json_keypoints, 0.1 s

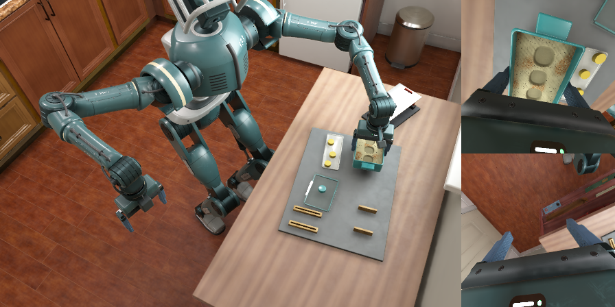R 278 -509 228, 0 0 -100, 0 100 0, 110. L 571 208 74, 1 0 -100, -88 -47 0, 95. Base. Camera 894 -685 1221, -47 39 -79, 71 70 -8
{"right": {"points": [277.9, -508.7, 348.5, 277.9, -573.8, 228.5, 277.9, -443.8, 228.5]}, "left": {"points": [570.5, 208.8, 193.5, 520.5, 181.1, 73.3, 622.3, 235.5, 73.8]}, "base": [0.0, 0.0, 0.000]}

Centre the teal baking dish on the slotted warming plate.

{"right": {"points": [277.5, -508.6, 348.9, 277.5, -573.7, 229.0, 277.5, -443.7, 228.9]}, "left": {"points": [564.5, 242.4, 233.1, 516.6, 221.2, 113.0, 613.6, 262.5, 113.3]}, "base": [0.0, -0.2, 0.000]}
